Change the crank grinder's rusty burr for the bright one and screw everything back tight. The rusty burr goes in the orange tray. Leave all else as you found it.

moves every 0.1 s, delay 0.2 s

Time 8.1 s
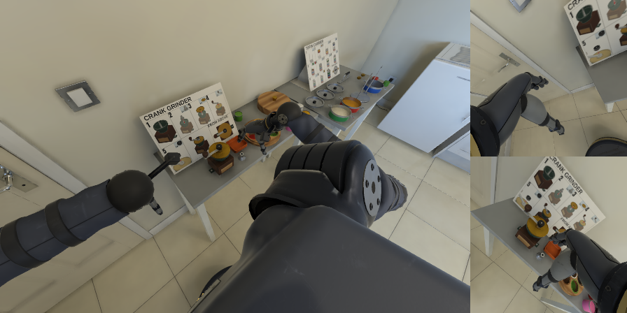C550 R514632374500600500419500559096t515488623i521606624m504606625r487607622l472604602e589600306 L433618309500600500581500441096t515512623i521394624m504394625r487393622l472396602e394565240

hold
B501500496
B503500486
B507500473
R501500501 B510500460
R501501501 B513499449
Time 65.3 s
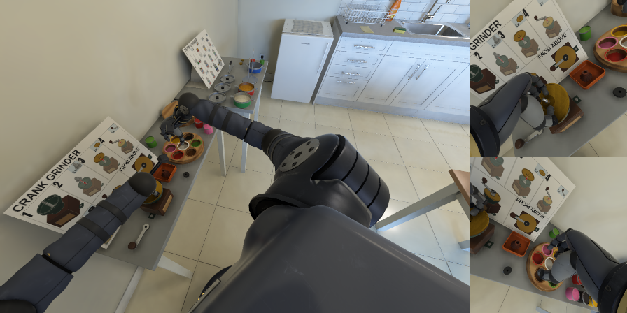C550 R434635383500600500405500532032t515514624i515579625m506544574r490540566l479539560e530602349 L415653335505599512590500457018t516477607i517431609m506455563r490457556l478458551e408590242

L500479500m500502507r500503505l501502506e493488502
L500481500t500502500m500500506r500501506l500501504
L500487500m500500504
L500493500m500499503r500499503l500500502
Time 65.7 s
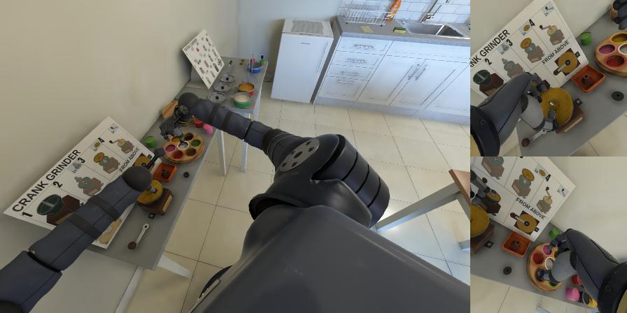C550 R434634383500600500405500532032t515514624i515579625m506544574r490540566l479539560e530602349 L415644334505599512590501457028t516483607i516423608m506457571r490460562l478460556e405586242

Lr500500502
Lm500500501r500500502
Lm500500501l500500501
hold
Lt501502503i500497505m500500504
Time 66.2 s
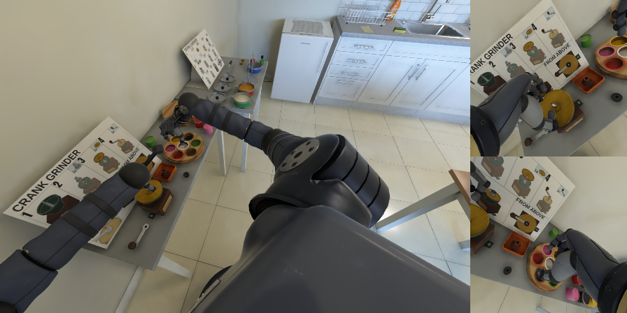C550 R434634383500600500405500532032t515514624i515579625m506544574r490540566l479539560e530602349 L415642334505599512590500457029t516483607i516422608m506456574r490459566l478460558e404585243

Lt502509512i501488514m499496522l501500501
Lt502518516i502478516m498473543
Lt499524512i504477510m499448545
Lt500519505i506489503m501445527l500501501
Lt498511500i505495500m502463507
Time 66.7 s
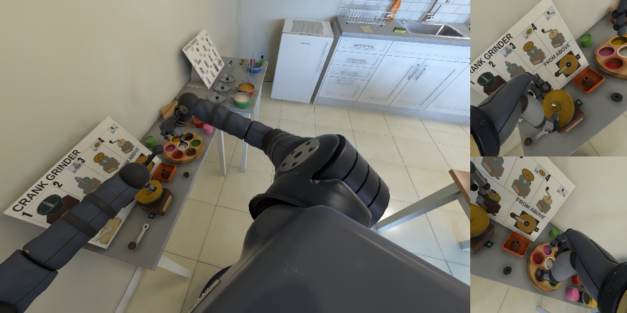C550 R434634383500600500405500532032t515514624i515579625m506544574r490540566l479539560e530602349 L415642334505599512590500457048t518493619i517408622m505452599r490459566l479460559e404585243

Lm501483499
hold
L500500498t499497501i501507501m500505500
L498499490499499500500t499488501i500511501m500513500
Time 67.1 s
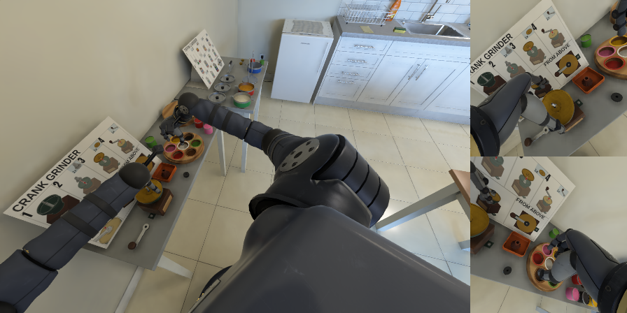C550 R434634383500600500405500532032t515514624i515579625m506544574r490540566l479539560e530602349 L415642335505599512590500457096t516512623i523394624m506395625r490459566l479461560e404585243

R500501499 L495499480499498500500t500484501i500513500
R501505495 L491498467499497500500i500511500m500512500
R503512489 L489497456498496501500t500489500i500512500m500512500e479500470
R505520483 L488497451497496501500i500511500m500512500e478497467
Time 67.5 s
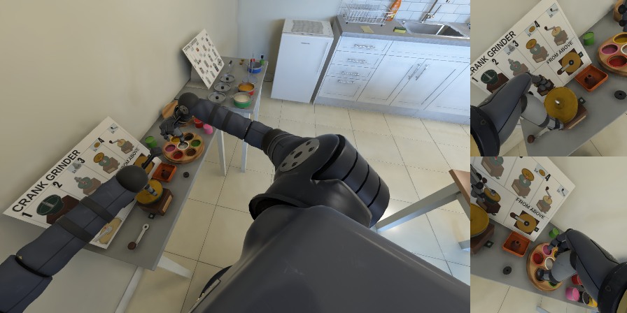C550 R434635382500600500405500532032t515514624i515579625m506544574r490540566l479539560e530602348 L414642330505599512591500458080t515501625i523406625m506405625r490459566l478461560e402586239

R507527478 L488497449496495501500t500493500i500505500m500505500e480497465
R508532478 L488500448496495501500i500504500m500504500e483499464
R507534481 L488507451496495501500t500496500e486501464
R504534486 L490520461496495501500t500499500i500501500m500501500
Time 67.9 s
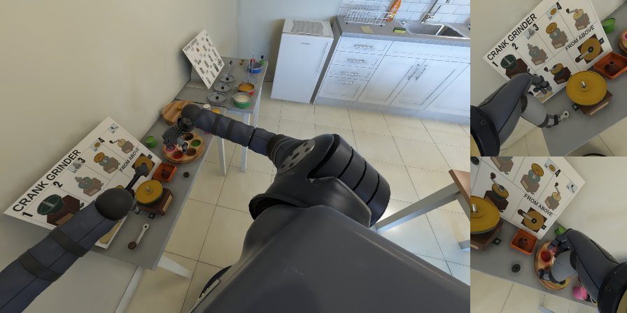C550 R436643376500600500405500532032t515514624i515579625m506544574r490540566l479539560e535606345 L409641309503600508593500464057t515490625i523419625m506418625r490459566l478461560e393586225

R502532492 L493531472496495501500t500494500i500503500m500503500r500500499l500500499
R502531497 L496539485496495501500t500498500i500501500m500501500r500501500
R501530499 L499540495497496501500t500492499i500504499m500504499r500500499l501499499e510516503
R501524500 L501532500498497501500t500501500i500499500m501499500r500500501l501500500e509512506
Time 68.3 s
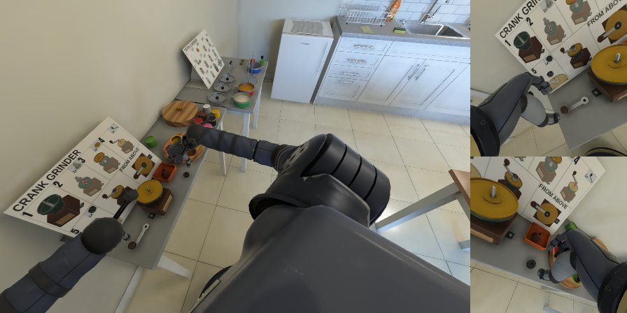C550 R439660370500600500405500532032t515514624i515579625m506544574r490540566l479539560e538611339 L404651291501600503596500472049t515485624i523421625m506421625r490460565l478461559e391591212

R500516500 L500522500e507508505
R500508499 L500511499499499500500l500500501e504505502
R500502499 Le501502501
hold
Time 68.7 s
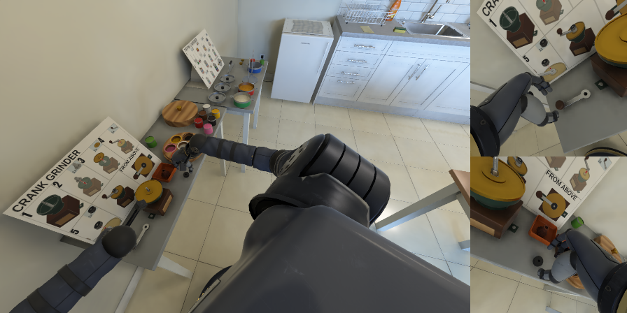C550 R439669369500600499405500532032t515514624i515579625m506544574r490540566l479539560e537613337 L404663290500600500597500476047t515484624i523422625m507421625r490460566l479461559e394595213

hold
hold
R500500500
L500500500
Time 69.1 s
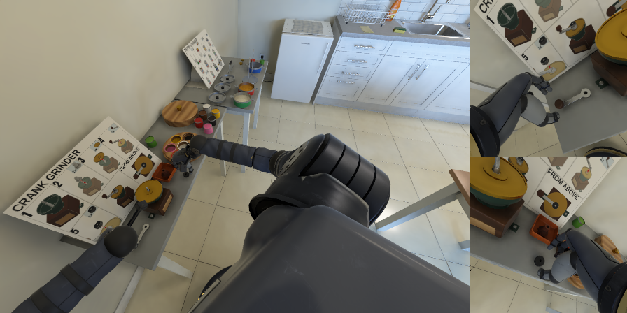C550 R439669369500600500405500532032t515514624i515579625m506544574r490540566l479539560e537613337 L404664290500600499597500476049t515485624i523421625m507421625r490460566l479461560e394595214

hold
hold
L500500500
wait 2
R500505500t500505500i500495500 L500506500t500494500i500505500m500505500
R499510499 L500512501500501500500
R499514499t500505500 L501517501500502500500i500505500m500505500
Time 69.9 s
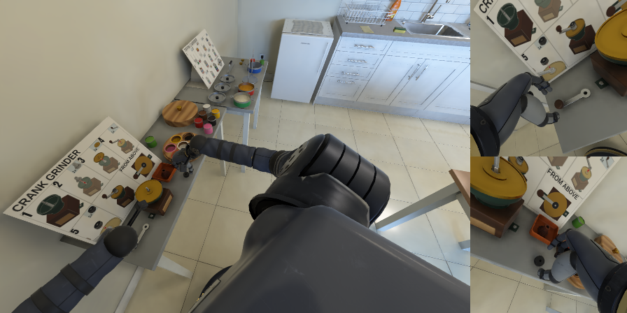C550 R439670369500600500405500532031t515515624i515578625m506544574r490540566l479539560e537614337 L404665290500600500597500476048t515484624i523422625m507421625r490460566l479461560e394595214

R500515500t500504500i500496500 L501519501t500496500i500505500m500505500
R500513500t500504500i500496500 L500516501t500496500i500505500m500505500
R500509500t500504500i500496500 L500511500500501500500t500496500i500505500m500505500
R500505500t500504500i500496500 L500505500t500496500i500505500m500505500
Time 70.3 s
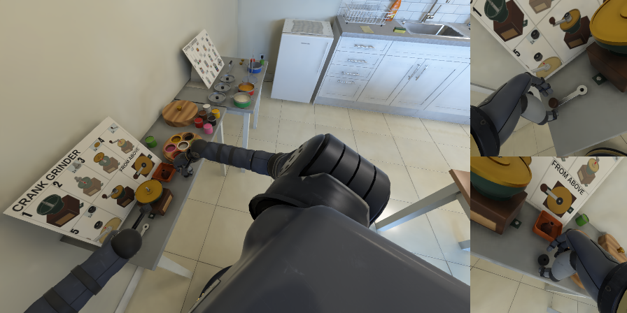C550 R438676369500600499405500532022t515521625i515572625m506544574r490540566l479539560e535615335 L404672291500600499597500475034t515478625i523429625m507429625r490460566l479461560e397599214

Rt500505500i500496500 Lt500496500i500505500m500505500
Rt500505500i500496500 L500500500t500495500i500505500m500505500
Rt500505500i500496500 Lt500495500i500505500m500505500
Rt500505500i500496500 Lt500495500i500505500m500505500
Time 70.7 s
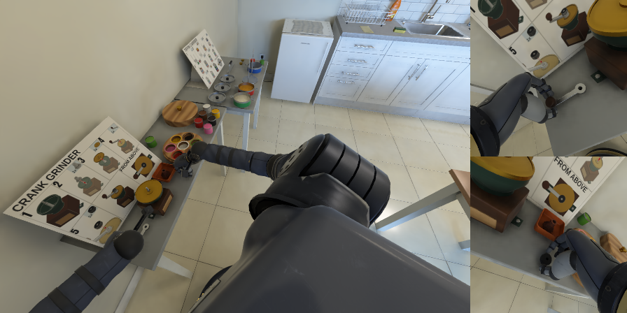C550 R438678369500600500405500532015t515525625i515568625m506544574r490540566l479539560e535615335 L404674291500600499597500474025t515474625i523434626m507434625r490460566l479461560e397599214

Rt500501500i499500500 Lt499500500i500506500m499500500
Rt500508498i501492498m500500499r500500499l500500499 Lt500494498i500503499m499503499l500500499
Rt501517495i502484495m500500497r500500497l500500497 Lt501485495i499506497m499506497r500500497l500500498
Rt502522492i504478492l501500497 Lt502478493i499508497m500509496l501500497
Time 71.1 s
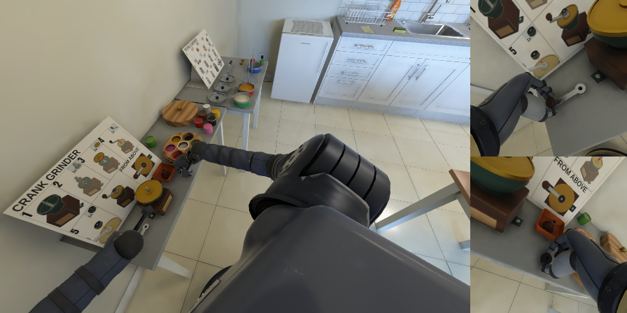C550 R438677369500600500405500532011t515528625i515566625m506544574r490540566l479539560e535615335 L404674291500600499597500474020t515473625i524439626m506437626r490460566l479461560e397599214

Rm500500497r500500497 Lt502483495i499507497m500507497r500500497
Rt502522492i503478492m500500497r500500497l501501497 L500499499i499508498m500508497r500500497l501499497
Rm500500497 L500495500r500500497
Ri503478492m500500497r500500497l500500498 L500488500r500500497l500500498e495493500
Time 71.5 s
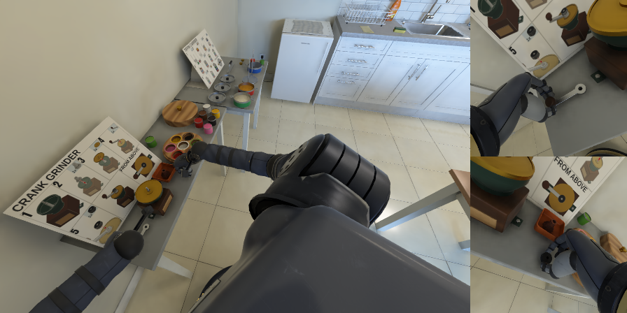C550 R438678369500600500405500532009t515530624i516565625m507544570r490540562l479539556e535615335 L404674290500600499597500474017t515470624i524439625m506437625r490460563l479461556e397599214

Rm500500497r500500497l500500498 L500478500r500500497l500500498e492488500
L500468500e490486499
Rm500500497r500501498l500501498 L500459500500499500500r500499497l500499498e489484499
L500453500t502483495i498508497l500499498e489482499
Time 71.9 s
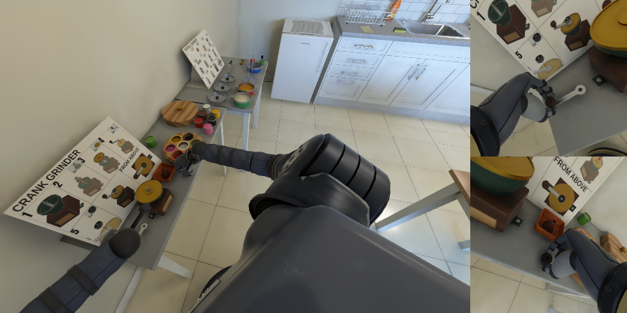C550 R438678369500600500405500532009t515530624i515565625m507544566r490540559l479540553e535615335 L404665291500600500597500474017t515470624i524439626m506437625r491460559l479460554e394595214

L500451500t502481494i498509496m500510496e489480501
Rm500501498r499501499l500501499 L501452502t502479493i498510496m500511496r499499499l500499499e490480503
L503456510500499500500t502477492l500499499e495483512
L505462520r499499499e501486522
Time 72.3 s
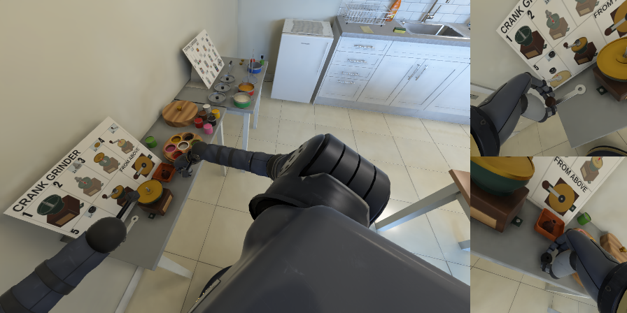C550 R438678369500600500405500532009t515530624i515565625m507544564r490541558l479540552e535615335 L404646291500600500597500475017t515470624i524439625m506437625r491459557l479459552e390589214

Rr500501499l500501499 L508477532m499511495r500499499e508491531
L510491540e514496537
R500500500 L510498542500499500500e518498537
L510500538e519498534
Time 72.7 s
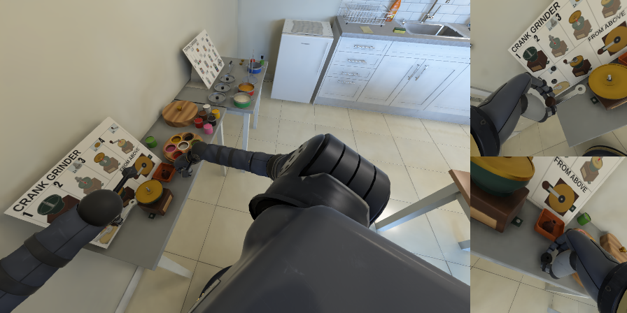C550 R438678369500600500405500532010t515530624i515565625m507545563r490542556l478542551e535615335 L407633301500600500597500476016t515470624i524439625m506437625r490458556l478458551e391583223

L507504526
L504508513
L501506505
hold
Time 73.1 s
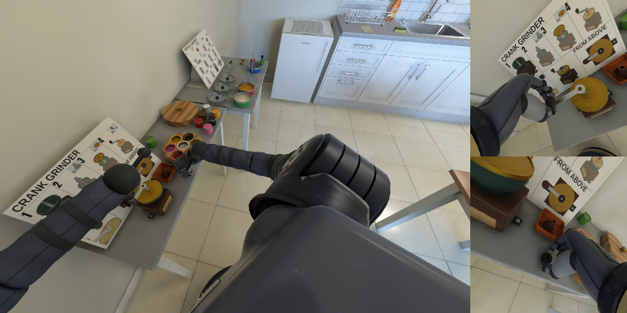C550 R438678369500600500405500532010t515530624i515565625m507545563r490542556l478542551e535615334 L410634315500600499597500477016t515470624i524439625m506437625r490458556l478458551e398582237

hold
hold
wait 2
Lt503478492i497511496r500499500
hold
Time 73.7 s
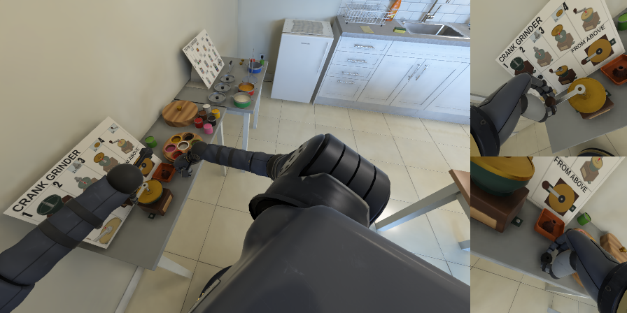C550 R438678369500600500405500532010t515530624i515565625m507545563r490542556l478542551e535615334 L410635316500600500597500476016t515470624i524439625m506437625r490458556l478458551e399583238

hold
L500502500
L501505500500499500500
L501507500
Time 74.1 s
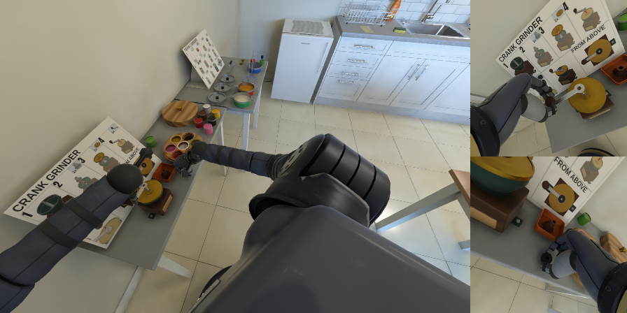C550 R438678369500600500405500532010t515530624i515565625m507545563r490542556l478542551e535615335 L410635316500600500597500476016t516470624i524439625m506438625r490457556l478458551e399583238

L500507500
L500506500
L500506500
L500507499
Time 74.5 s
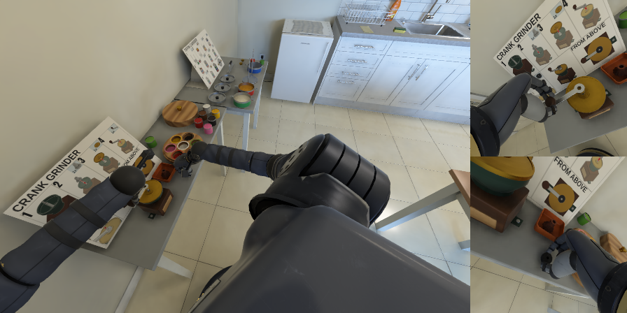C550 R438678369500600500405500532010t515530624i515565625m507545563r490542556l478542551e535615335 L411638316500600500597500477016t516470624i524439625m506437625r490457556l478458551e400584238

L500507499
L499505499
L499503499
Rt504522493r500501500 L498501500
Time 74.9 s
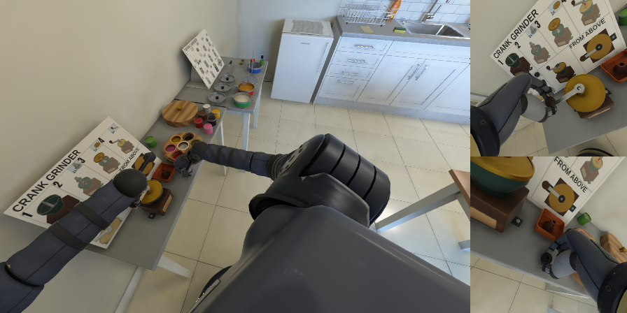C550 R438678369500600500405500532010t515530624i515565625m507545563r490542556l478542551e535615335 L411641316500600499597500477016t516470624i524439625m506438625r490457556l478458551e401586238

L499500501
L500500501
L502500500
L503500499
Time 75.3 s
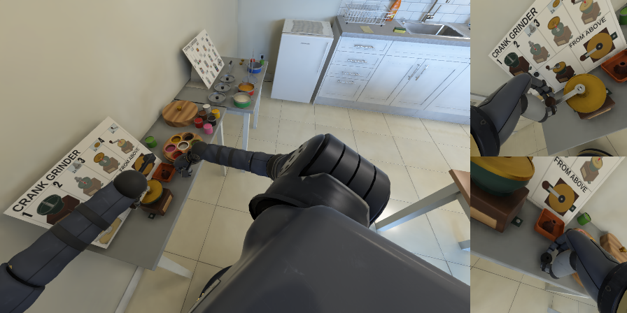C550 R438678369500600500405500532010t516530624i515565625m507545563r490543556l478542551e535615335 L410642316500600500597500477016t516470624i524439625m506437625r490457556l478458551e401586238

L502501498t502478492
L500502499
Rt501522492 L498502500
L499503501
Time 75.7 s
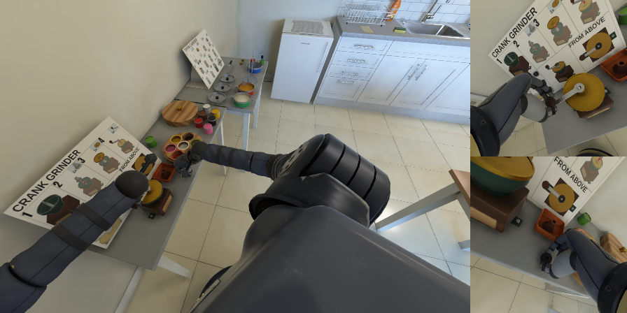C550 R438678369500600500405500532010t516530624i515565625m507545563r490543556l478542551e535615335 L411643316500600500597500477016t516470624i524439625m506437625r490457556l478458551e401587237

L500503500
L500502500
hold
hold
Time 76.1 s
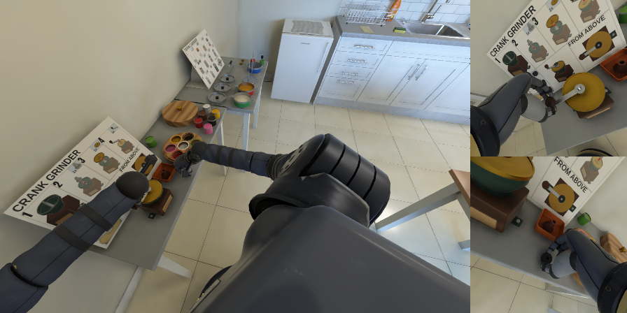C550 R438678369500600500405500532010t515530624i515565625m507545563r490543556l478542551e535615335 L411644316500600500597500477016t516470624i524439625m506437625r490457556l478458551e401587238

hold
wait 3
R500492500500497500500 Lt501489497i499506498m500506498
R500482500500493500500 Lt499500500i500501500m500501500
R500470500500489500500 L500499500t500501500i500498500m500499500
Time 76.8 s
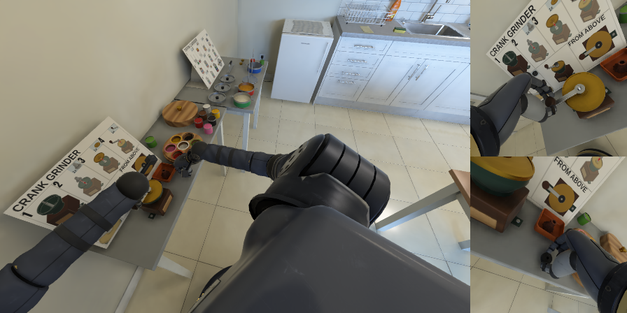C550 R438677369500600500405500532010t515530624i515565625m507545563r490543556l478542551e535615335 L411644316500600500597500477016t515470624i524439625m506437625r490457556l478458551e401587238

R500461500500485500500 L500498499t500502500i500497500m500497500
R500456500500483500500 L500498499t500503500i500496500m500496500
R500454500500483500500 L500497500t500507500i500491500m500492500r500501502l500501501
R499454499499482500500 L500490500t500513500i500485500m500486500r500500504l501503503
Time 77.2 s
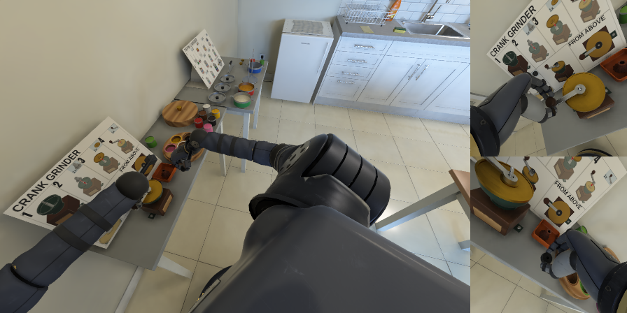C550 R438661369500600500401500510009t515530624i515565625m507545563r490543556l478542551e537608343 L410643316500600500597500477023t515473624i524436625m506434625r490457556l478458551e401587237

R498457497499482500500 L500481499r500501504l500501504e494489501
R494464491500482500500 L499473494m501493500r500503504l500501503
R489473484500482500500 L498471486r500502504l500499504
R482484475499483500500 L496481470r500501505
